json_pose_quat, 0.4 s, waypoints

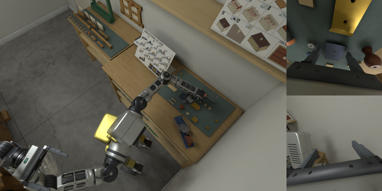R -39 -273 683, 97 6 -24, 8 -99 7, 110. L 343 533 32, -37 17 -91, -43 -90 0, 79. Base. Camera 314 -164 1321, -23 41 -88, 93 37 -7
{"right": {"position": [-0.039, -0.273, 0.683], "rotation": [0.004, 0.787, 0.052, 0.615], "gripper": 0.110}, "left": {"position": [0.343, 0.533, 0.032], "rotation": [0.045, -0.954, 0.216, 0.203], "gripper": 0.079}, "base": [0.000, 0.000, 0.000]}

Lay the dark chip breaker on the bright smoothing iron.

{"left": {"gripper": 0.050}, "base": [0.000, 0.000, -0.001]}
